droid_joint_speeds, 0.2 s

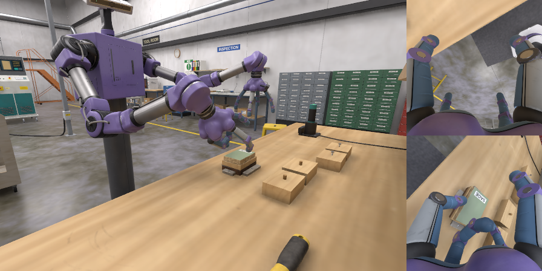R joints 35 15 77 85 -108 64, 751 -234 91, 36 58 -73, 88 -46 7, 79, tips 0 -37 179, 110 0 179, 0 62 179, 26 0 114. L joints 64 1 48 52 -150 141, 764 306 161, -3 15 -99, -11 -98 -15, 195, tips 0 110 179, 110 0 179, 0 -110 179, -110 0 179. Camera 885 -952 321, -32 91 -26, 94 33 0

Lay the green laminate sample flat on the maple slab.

[-0.17, 0.31, 0.67, 0.55, -0.43, 0.62, 0.59, 0.000, 0.000, 0.000, 0.000, 0.000, 0.000, 0.000, 0.000, 0.000, 0.000, 0.000, 0.000, 0.00, 0.00, 0.00, 0.00, 0.00, 0.00, 0.00, 0.000, 0.000, 0.000, 0.000, 0.000, 0.000, 0.000, 0.000, 0.000, 0.000, 0.000, 0.000]
